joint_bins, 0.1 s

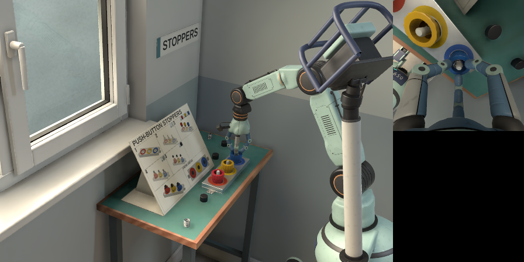R joints 14 14 99 3 56 55, 460 -109 75, 0 0 -100, 34 -94 0, 30, tips 0 -23 146, 20 11 146, -20 12 147. Torso joints 106. Base. Camera -207 1464 997, 43 -78 -44, -86 -50 5

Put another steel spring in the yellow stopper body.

129 123 132 129 120 128 54 128 128 128 128 128 128 128 128 128 128 128 128 128
